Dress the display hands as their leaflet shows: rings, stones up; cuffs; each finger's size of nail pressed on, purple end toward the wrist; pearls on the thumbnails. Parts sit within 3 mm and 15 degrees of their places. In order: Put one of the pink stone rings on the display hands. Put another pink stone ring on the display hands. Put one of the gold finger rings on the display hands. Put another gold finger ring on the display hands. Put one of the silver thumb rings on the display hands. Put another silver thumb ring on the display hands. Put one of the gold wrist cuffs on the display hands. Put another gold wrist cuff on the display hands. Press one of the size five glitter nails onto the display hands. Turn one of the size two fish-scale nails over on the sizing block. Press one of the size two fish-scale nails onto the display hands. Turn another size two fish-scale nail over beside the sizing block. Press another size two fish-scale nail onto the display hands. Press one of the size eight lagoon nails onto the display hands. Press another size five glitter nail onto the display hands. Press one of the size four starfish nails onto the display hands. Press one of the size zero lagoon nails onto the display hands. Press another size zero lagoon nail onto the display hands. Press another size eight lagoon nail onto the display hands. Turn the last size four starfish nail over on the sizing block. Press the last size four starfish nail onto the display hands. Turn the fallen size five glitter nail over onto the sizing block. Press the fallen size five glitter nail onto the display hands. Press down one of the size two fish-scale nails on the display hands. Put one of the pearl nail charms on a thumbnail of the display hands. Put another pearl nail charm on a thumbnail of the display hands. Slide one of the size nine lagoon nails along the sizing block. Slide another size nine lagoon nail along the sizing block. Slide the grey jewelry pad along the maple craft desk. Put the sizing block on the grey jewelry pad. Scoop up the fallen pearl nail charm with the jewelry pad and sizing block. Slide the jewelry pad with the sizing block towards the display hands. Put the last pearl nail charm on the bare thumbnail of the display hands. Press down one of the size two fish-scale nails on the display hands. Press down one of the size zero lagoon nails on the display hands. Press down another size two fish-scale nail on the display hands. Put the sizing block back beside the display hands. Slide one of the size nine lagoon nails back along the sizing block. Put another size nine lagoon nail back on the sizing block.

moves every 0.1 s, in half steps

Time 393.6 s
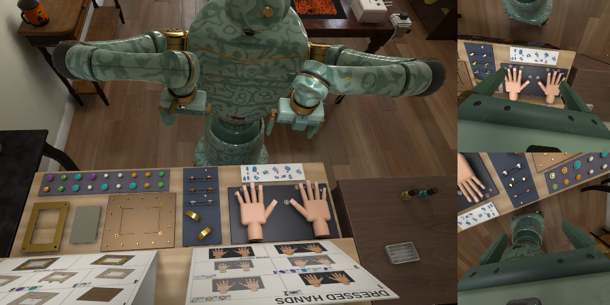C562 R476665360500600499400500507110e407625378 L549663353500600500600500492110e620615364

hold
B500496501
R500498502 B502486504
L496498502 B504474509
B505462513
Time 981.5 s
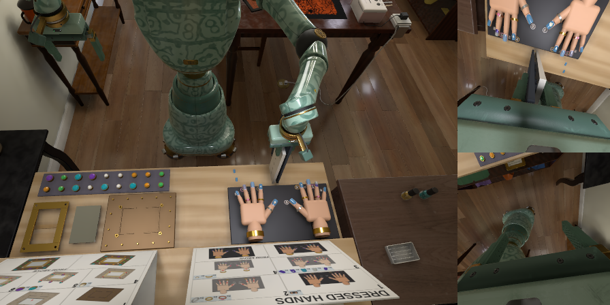C562 R399643400500600505400501494110e341611437 L547679345506600501400506493023e566635413

hold
hold
hold
hold
hold
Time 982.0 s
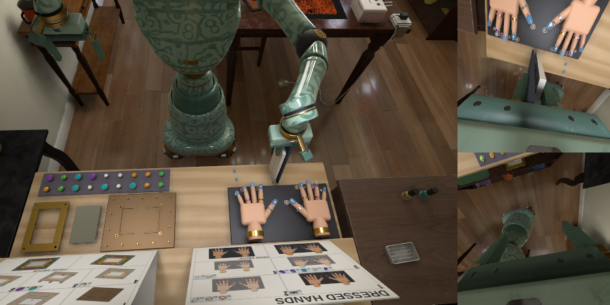C562 R399643400500600505400501494110e341611437 L547679345506600501400506493023e566635413

hold
hold
hold
hold
hold
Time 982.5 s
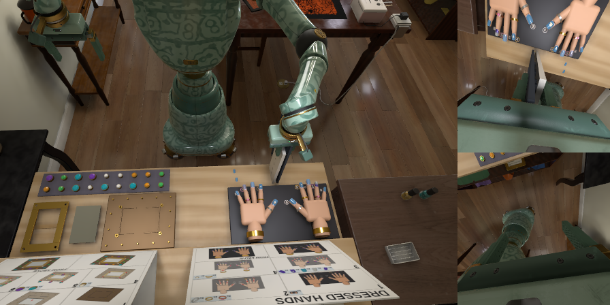C562 R399643400500600505400501494110e341611437 L547679345506600501400506493023e566635413

hold
hold
hold
L502502502500500500507
hold
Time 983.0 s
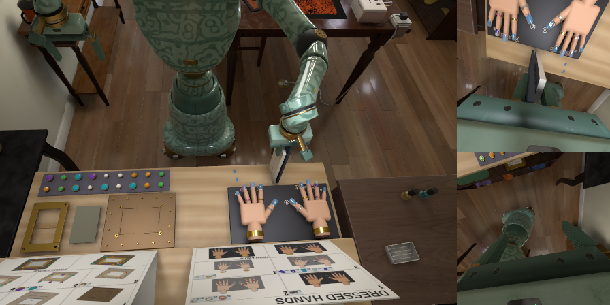C562 R399643400501600505400501494110e341611437 L547679345505600500400505493024e566635413

hold
hold
hold
hold
hold
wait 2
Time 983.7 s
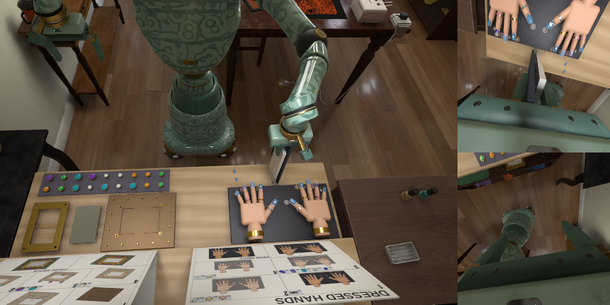C562 R399643400500600505400501494110e341611437 L547679345505600500400505493024e567635413

hold
hold
hold
hold
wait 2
L504502502
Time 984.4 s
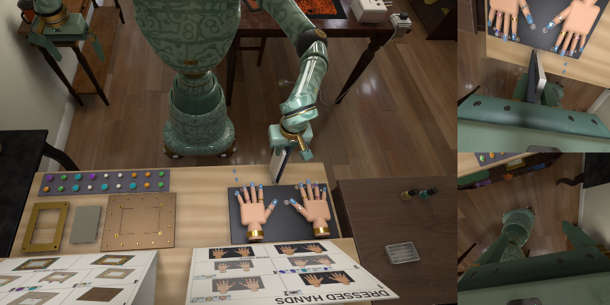C562 R399643400500600505400501494110e341611437 L547679345505600500400505493024e567635413

hold
L504502500
L504502500502500498500
L506502502
L508502502
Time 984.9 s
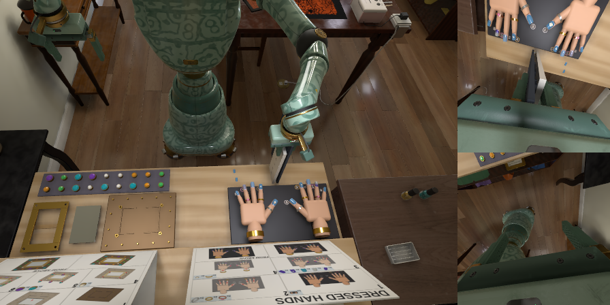C562 R398643400501600505400501494110e341611437 L548679345505600501400505493024e567635413

L508502502
L508502502
L508502502
hold
L508502502
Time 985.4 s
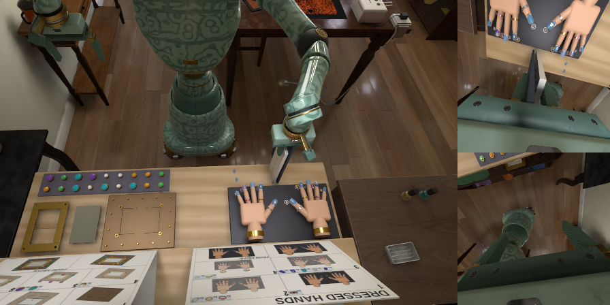C562 R398643400501600505400501494110e341611437 L549679345504600501400504493024e567635413

hold
hold
L506502502
hold
hold
hold
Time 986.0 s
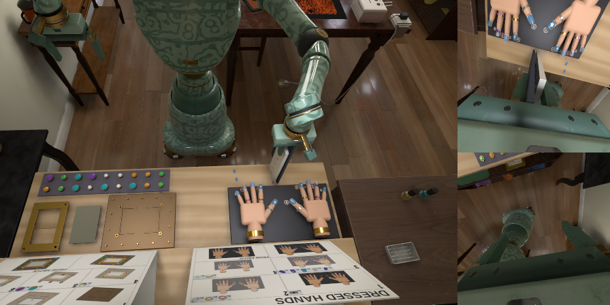C562 R398643400501600505400501494110e341611437 L549679345503600500400503493024e568635414

hold
hold
hold
hold
hold
hold
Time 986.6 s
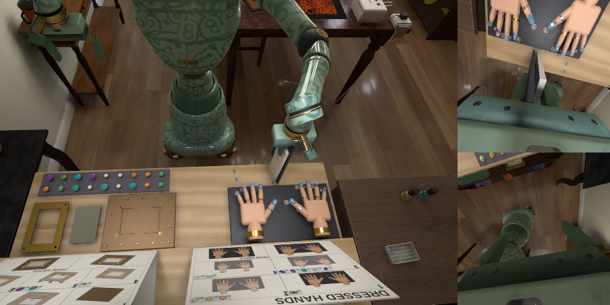C562 R398643400501600505400501494110e341611437 L549679345503600500400503493024e568635414

hold
hold
hold
hold
hold
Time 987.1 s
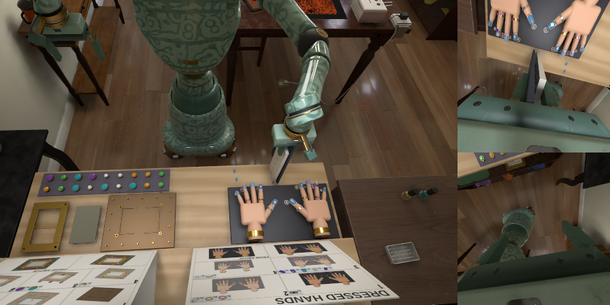C562 R398643400501600505400501494110e341611437 L549679345503600500400504493024e568635414

hold
hold
hold
hold
hold
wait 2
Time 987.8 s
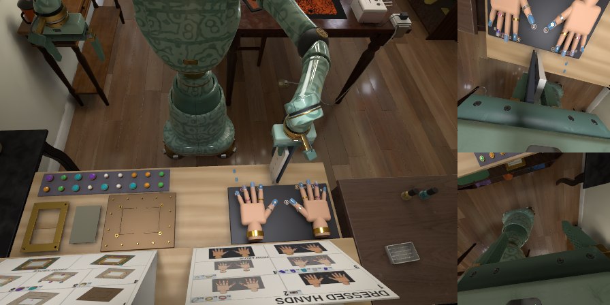C562 R398643400501600505400501494110e341611437 L549679345504600501400504493024e568635414

hold
hold
hold
hold
hold
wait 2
